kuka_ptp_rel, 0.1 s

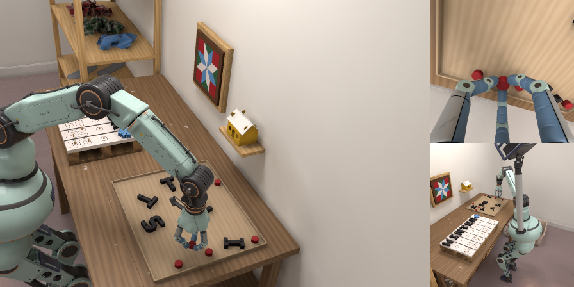R joints 49 48 70 9 55 -44, 388 -474 59, 1 0 -100, 99 -17 1, 18, tips 0 -16 146, 16 9 147, -15 8 146. Torso joints 246. Base. Camera -41 -1250 1077, 42 70 -58, 88 -46 9

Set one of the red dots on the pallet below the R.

PTP_REL {A1 -1.23, A2 -3.43, A3 5.40, A4 -0.05, A5 -1.99, A6 0.38}
GRIP(3.4)
